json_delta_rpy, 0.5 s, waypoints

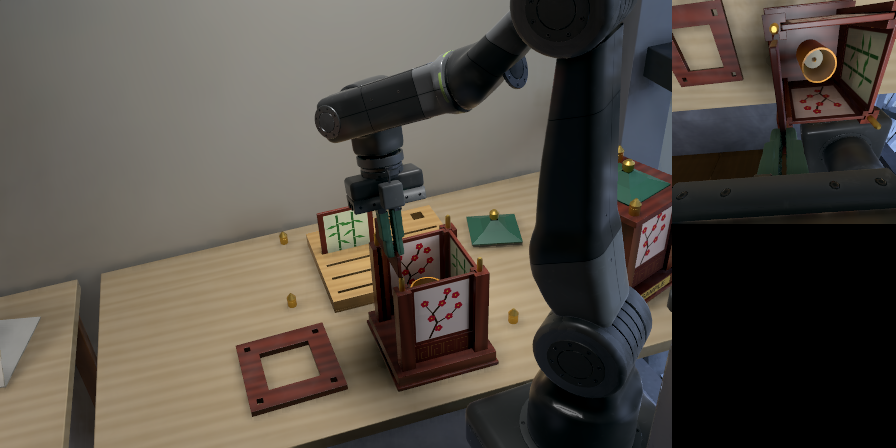R 335 163 260, -27 1 -96, -6 -100 0, 5. Camera -479 452 899, 80 -20 -56, -31 -95 -10

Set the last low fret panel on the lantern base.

{"arm": {"position": {"x": 2.2, "y": -0.6, "z": -133.2}, "rotation": {"roll": -0.1, "pitch": 0.0, "yaw": 0.1}, "grip": 0.00}}
